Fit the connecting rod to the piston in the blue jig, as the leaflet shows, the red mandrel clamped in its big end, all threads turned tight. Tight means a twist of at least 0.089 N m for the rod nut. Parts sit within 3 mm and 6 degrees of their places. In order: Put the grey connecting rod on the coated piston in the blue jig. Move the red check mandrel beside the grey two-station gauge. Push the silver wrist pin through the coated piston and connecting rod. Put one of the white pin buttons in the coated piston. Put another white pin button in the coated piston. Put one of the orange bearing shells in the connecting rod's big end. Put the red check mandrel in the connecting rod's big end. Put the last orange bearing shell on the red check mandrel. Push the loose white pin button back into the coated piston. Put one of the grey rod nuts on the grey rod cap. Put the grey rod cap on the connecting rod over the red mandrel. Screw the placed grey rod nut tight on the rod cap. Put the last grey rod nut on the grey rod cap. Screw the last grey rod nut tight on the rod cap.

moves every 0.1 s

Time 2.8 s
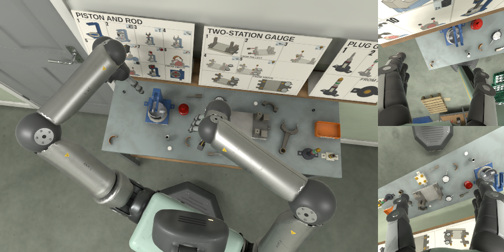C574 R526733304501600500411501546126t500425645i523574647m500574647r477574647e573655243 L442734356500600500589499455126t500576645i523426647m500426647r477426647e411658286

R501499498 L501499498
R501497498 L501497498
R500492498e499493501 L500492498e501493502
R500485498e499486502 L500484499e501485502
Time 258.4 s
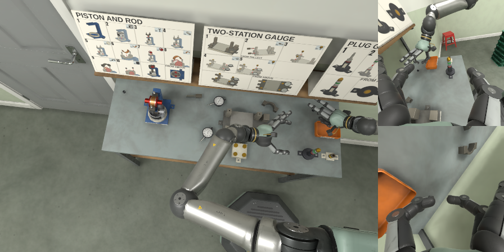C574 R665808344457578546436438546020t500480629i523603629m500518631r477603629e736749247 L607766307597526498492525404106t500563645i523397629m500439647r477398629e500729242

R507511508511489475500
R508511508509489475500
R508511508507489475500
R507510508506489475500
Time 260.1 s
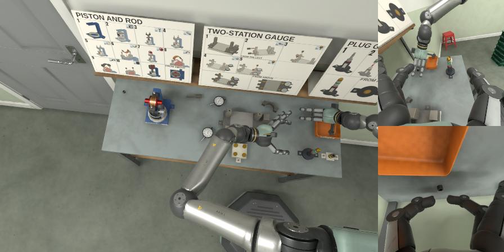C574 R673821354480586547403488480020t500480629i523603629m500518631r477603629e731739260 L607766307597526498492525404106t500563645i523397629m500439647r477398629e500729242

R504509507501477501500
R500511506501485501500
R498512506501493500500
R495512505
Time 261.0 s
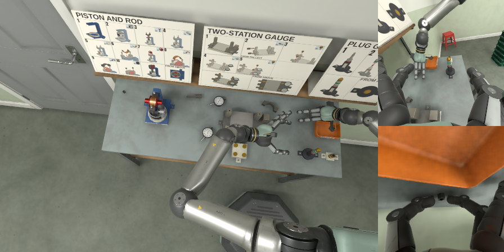C574 R671828358471585544408488462020t500480629i523603629m500518631r477603629e724739264 L607766308597525498492525404106t500563645i523397629m500439647r477398629e500729242

hold
hold
R500498498500501501500
R500498497500502501500
hold
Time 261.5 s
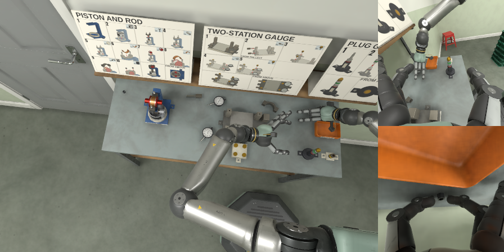C574 R671828358471585544408487464020t500480629i523603629m500518631r477603629e725739264 L607766308597525498492525404106t500563645i523397629m500439647r477398629e500729242

hold
hold
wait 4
Rt500504500m500496500
Rt500505500m500495500
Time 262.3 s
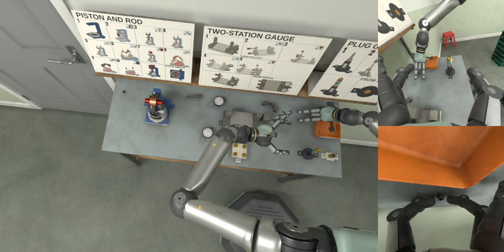C574 R671828358471585544408487464017t500482629i523603629m500517631r477603629e725739264 L607766307597525498492525404106t500563645i523397629m500439647r477398629e500729242

Rt500505500m500495500
Rt500504500m500495500
Rt500503500m500495500
Rt500503500m500495500
R502499499t500499499m500498499
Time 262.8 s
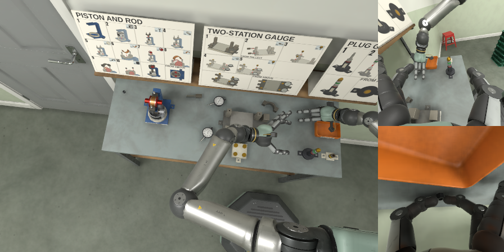C574 R671828358471585544408487464009t500486629i523603629m500512631r477603629e725739264 L607766307597525498492525404106t500563645i523397629m500439647r477398629e500729242

Rt500501498i500497503m500495497r500497503
Ri500494505m500495496r500494505
Rt500502498i500494505m500496497r500494505
R500499498t500504498m500495497
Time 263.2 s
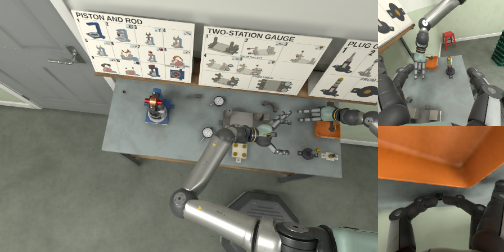C574 R671828358471585544408487464008t500485629i523598633m500511630r477598633e725739264 L607766308597525498492525404106t500563645i523397629m500439647r477398629e500729242

Ri500494504m500494497r500494504
Rt500505498i500494505r500494505
Ri500493505m500493497r500493505
Rt500503499i500493504m500496499r500493504
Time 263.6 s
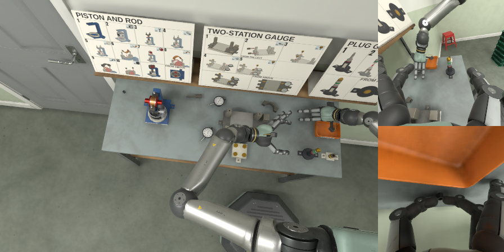C574 R671828358471585544408487464007t500486629i523592638m500511630r477592638e725739263 L607766307597525498492525404106t500563645i523397629m500439647r477398629e500729242

Ri500497502r500497502
Ri500497502m500495498r500497502
Rt500504498i500494503m500494497r500495503
Ri500495503m500493496r500496502
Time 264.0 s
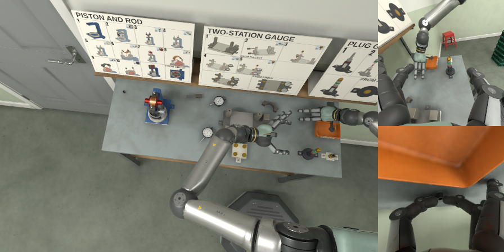C574 R671828358471585544408487464007t500486629i523589640m500511631r477587641e725739263 L607766307597525498492525404106t500563645i523397629m500439647r477398629e500729242

Rt500505497i500495503r500497502
R502496499t500506497i500493504m500492496r500497502
R502490499i500494503m500491495r500496502
R503482497r500499501
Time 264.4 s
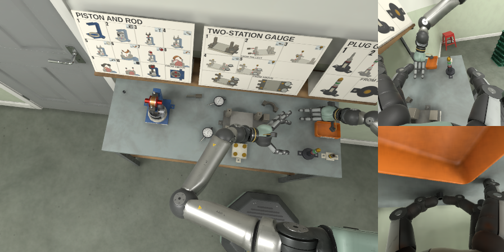C574 R671826358471585544408487464007t500486629i523583643m500511631r477583643e726739263 L607766308597525498492525404106t500563645i523397629m500439647r477398629e500729242

R504474493i500496502m500492496r500499500
R513471486t500503498i500496502m500495497e525488493
R525473476i500498501m500496498r500503498
R536476469i500501499m500495498r500501499
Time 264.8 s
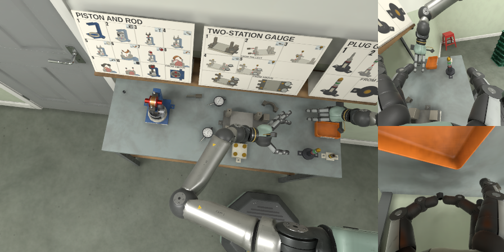C574 R677815352472585544408488464007t500486629i523579645m500511631r477582643e738734259 L607766308597525498492525404106t500563645i523397629m500439647r477398629e500729242

R542479466t500504498i500501499m500494497r500499500
R544481464t500504497m500493496
R544481463t500505497i500499501m500492495r500497501
R542481464t500506497i500498501m500491495r500497501
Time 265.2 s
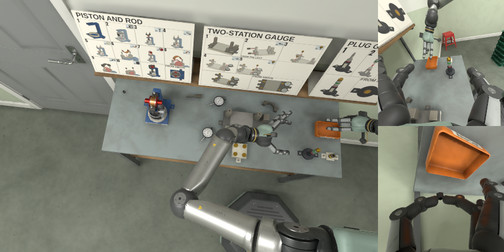C574 R696806336471585544408488464007t500486629i523580644m500511631r477581644e757729243 L607766307597526498492525404106t500563645i523397629m500439647r477398629e500729242

R542482465t500506496m500490494r500497501
R541483466
R537484470
R528487476
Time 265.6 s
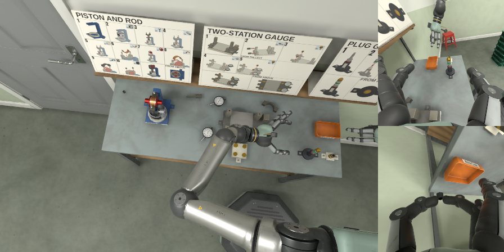C574 R713799322471585544408487464007t500486629i523578645m500511631r477578645e769720226 L608766307597526498492525404106t500563645i523397629m500439647r477398629e500729242

R520491483t500505497i500499500m500492496
R511495490t500503498m500495497
R504498496i500502499m500496498r500502499
Ri500505498r500504499
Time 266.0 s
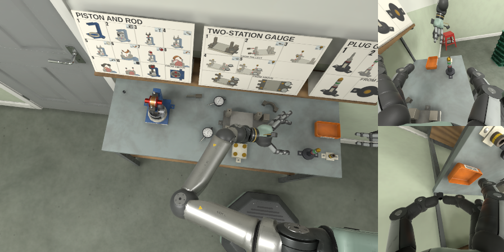C574 R719796317471585544408487464007t500486629i523577645m500511631r477578645e772716221 L608766307597526498492525404106t500563645i523397629m500439647r477398629e500729242

R500499499i500505498r500505498
Ri500504498
hold
hold
L502502503506501503500
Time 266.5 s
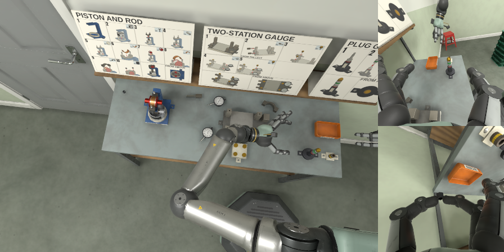C574 R719796317471585544408487464007t500486629i523583642m500511631r477583643e772716221 L608766307597526498492525404106t500563645i523397629m500439647r477398629e500729242

L504506507513501506500
L506509510519502509500
Ri500501500r500501499 L508511512522503512500
L509512514524504513500
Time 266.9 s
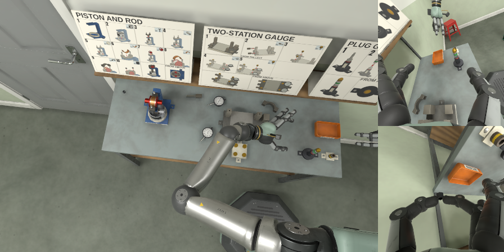C574 R719796317471585544408487464007t500486629i523583642m500511631r477583643e772716221 L610770312593537503484548414106t500563645i523397629m500439647r477398629e502729246

L508512514524505513500
L508512514523506514500
L508512513522507515500
L508512514521508515500
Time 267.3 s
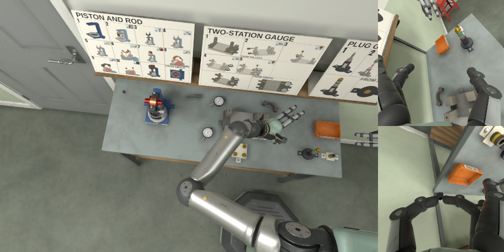C574 R719796317471585544408487464007t500486629i523584642m500511631r477584642e772716221 L613776318586551511468568434106t500563645i523397629m500439647r477398629e505730252

L509512514521509515500
L508512514520509516500
L508512514520510517500
L508512514519511517500
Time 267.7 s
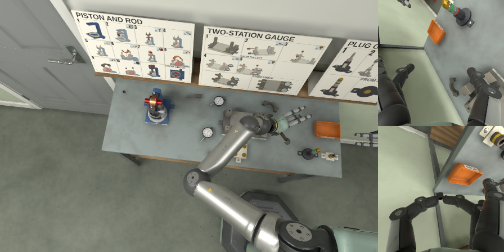C574 R719796317471585544408487464007t500486629i523584642m500511631r477584642e772716221 L617782326572567519441574467106t500563645i523397629m500439647r477398629e512732260

L509512514518512517500
L509512514517513517500
L509513514516513518500
L508512514515513518500
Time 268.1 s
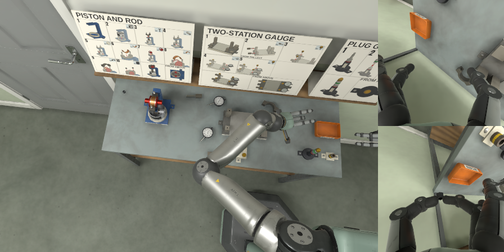C574 R719796317471585544408487464007t500486629i523584642m500511631r477584642e772716221 L621789333558578525420560499106t500563645i523397629m500439647r477398629e520733269

L508512514514514518500
L507514515513515519500
L505515516512515519500
L499518520511515519500
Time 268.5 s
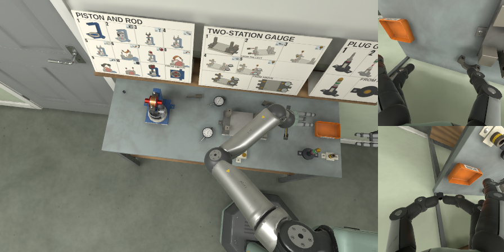C574 R719796317471585544408487464007t500486629i523584642m500511631r477584642e772716220 L624795340541586531410533528106t500563645i523397629m500439647r477398629e531732278

L493521523510514518500
L486522524507511514500
L481521522505508510500
L479520521504507508500e507496506
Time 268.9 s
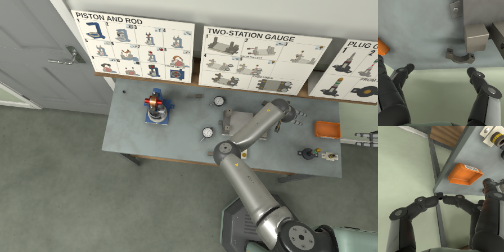C574 R719796317471585544408487464007t500486629i523584642m500511631r477584642e772716220 L619805351528590535412509547106t500563645i523397629m500439647r477398629e538731283

L480519519503506507500
L483515517502504505500
L487511512501503504500
L493505506
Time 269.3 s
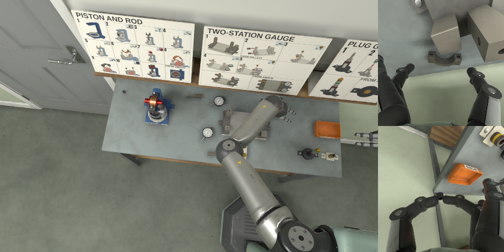C574 R719796317471585544408487464007t500486629i523584642m500511631r477584642e772716220 L612813359523591535415500553106t500563645i523397629m500439647r477398629e540730285

L497501501
L499499499501500500500
L499499498
hold
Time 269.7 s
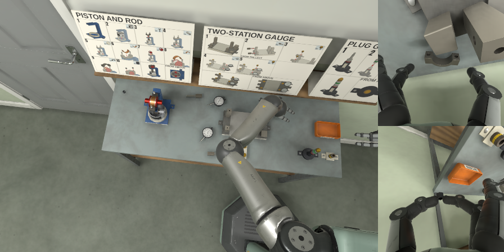C574 R719796317471585544408487464007t500486629i523584642m500511631r477584642e772716220 L612813359522591536416500554106t500563645i523397629m500439647r477398629e540730285

hold
L500506502
L501512504
L502514504
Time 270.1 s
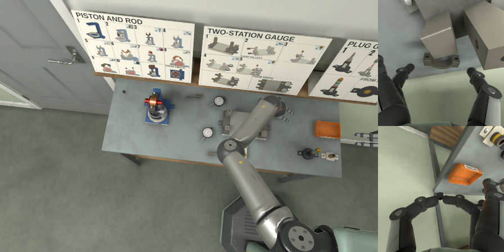C574 R719796317471585544408487464007t500486629i523584642m500511631r477584642e772716220 L612816360522591536416500554106t500563645i523397629m500439647r477398629e542731285

L502513504
L502511504
L502511503
L501510503
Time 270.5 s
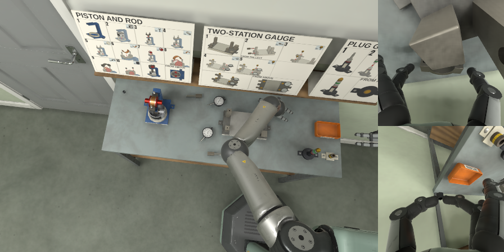C574 R719796317471585544408487464007t500486629i523584642m500511631r477584642e772716220 L613821362522591536416500554106t500563645i523397629m500439647r477398629e545733285

L501509503
L501505501
hold
L499499499
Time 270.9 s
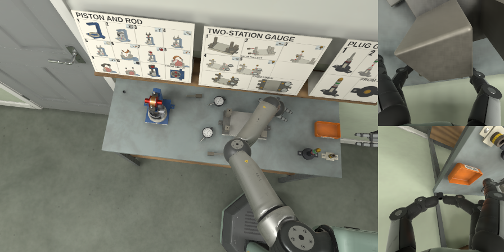C574 R719796317471585544408487464007t500486629i523584642m500511631r477584642e772716220 L614824363522591536416500554106t500563645i523397629m500439647r477398629e547734286

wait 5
L499499500
hold
hold
hold
Lt500495500m500503500
Lt500492500m500507500
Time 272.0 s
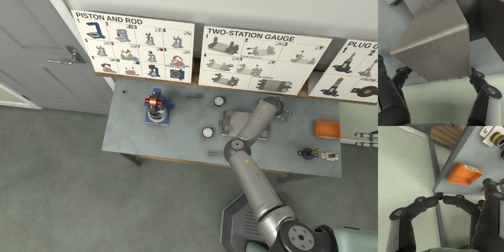C574 R719796317471585544408487464007t500486629i523584642m500511631r477584642e772716220 L613824364522591536416500553104t500561645i523397629m500440647r477398629e548734286

Lt500489500m500510500
Lt500490500m500511500
Lm500511500
Lt500495500m500505500
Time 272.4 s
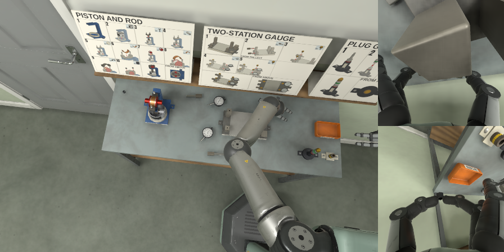C574 R719796317471585544408487464007t500486629i523584642m500511631r477584642e772716220 L614824364522591536416500554084t500552645i523397629m500450646r477398629e548734286

Lt500507500m500501500
Lt500496501i500503502m500517500r500501501
Lt500483500i500506505m500534495r500504504
Lt500472498i500506505m500545489r500507505
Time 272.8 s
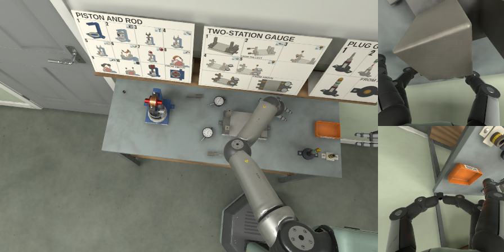C574 R719796317471585544408487464007t500486629i523584642m500511631r477584642e772716220 L614824363523591536416500554080t500553646i523401632m500455647r477399631e548734286

Li500506505m500540491r500507506
Lt500472497i500506505m500539490r500506505
Lt500475498i500507505m500535493r500507505
Lt500479498i500507504m500530494
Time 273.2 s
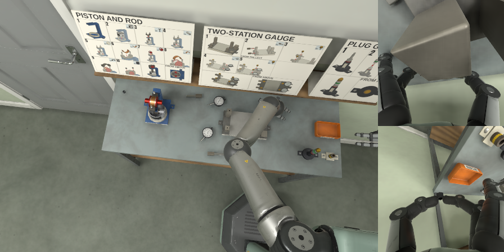C574 R719796317471585544408487464007t500486629i523584642m500511631r477584642e772716220 L614824364523591536415500553079t500552645i523408637m500455646r477408638e548734286

L499500499500500500500t500483499i500507504m500526496r500505503
Lt500486499i500507504m500522497r500506504
Lt500488500i500507504m500520498r500507504
Lt500489500i500507504m500517498
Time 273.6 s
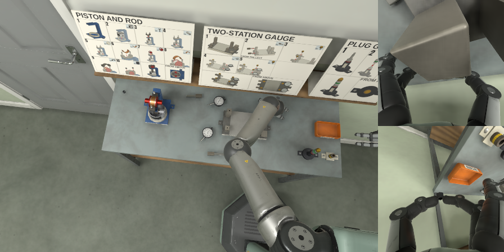C574 R719796317471585544408487464007t500486629i523584642m500511631r477584642e772716220 L614824363523591536415500553080t500553645i523413640m500455647r477415642e548734286

Lt500489500i500507504m500516498r500503501
Lt500490501m500515499r500502501
Li500507504m500515499r500503501
Lr500504502
Lt500489500m500516498
Lt500488500i500507504m500517498r500503501
L499496498t500487500m500518498
L498491497
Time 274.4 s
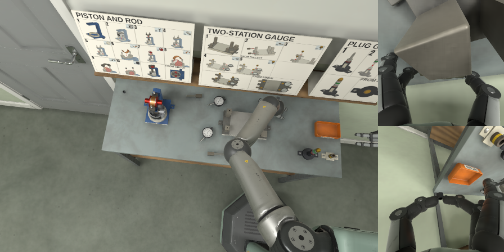C574 R719796317471585544408487464007t500486629i523584642m500511631r477584642e772716220 L614824363523591535416501554081t500553645i523416642m500455646r477422645e547734286

L496484494m500519498
L494477490t500484500m500524497
L494475488t500478499m500534494r500498499
L494478489t500469497m500544488
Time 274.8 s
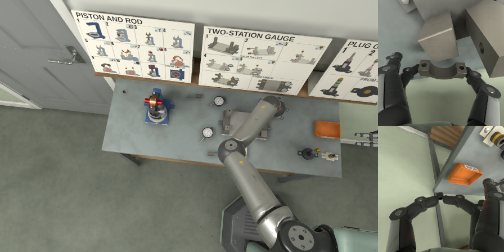C574 R719796317471585544408487464007t500486629i523584642m500511631r477584642e772716220 L612817360522591536415500553080t500553645i523420645m500455646r477423645e541731284

L495486492t500468496i500501500m500546487r500499500
L498493497
Li500501500r500501501
Li500501500
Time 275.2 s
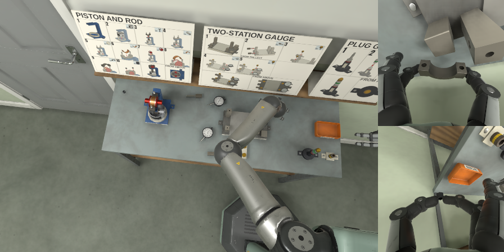C574 R719796317471585544408487464007t500486629i523584642m500511631r477584642e772716220 L610812358522591536415500553079t500552645i523422645m500455646r477421645e538730284

hold
hold
R499494499 L498491494
R500489499 L496483489
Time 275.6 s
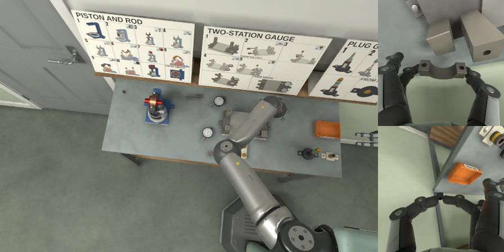C574 R719796317471585544408487464007t500486629i523584642m500511631r477584642e772716220 L610811357522591536416500554079t500552645i523423645m500455646r477422645e538729284

R500482498e502490502 L494474484
R499479498e502490502 L492469479
R498480499 L493466475500501498500
R499487499 L495467471500503496500
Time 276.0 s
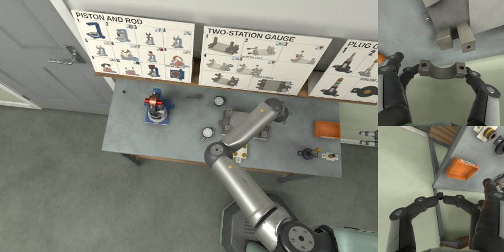C574 R719788317471585544408487464007t500486629i523584642m500511631r477584642e773712220 L608799349524590536416500554079t500552645i523423645m500455646r477422645e529725281

R500492500 L498471464501507492500
L500476457502510487500e460491470
L502480452503513483500
L504482449504514480500
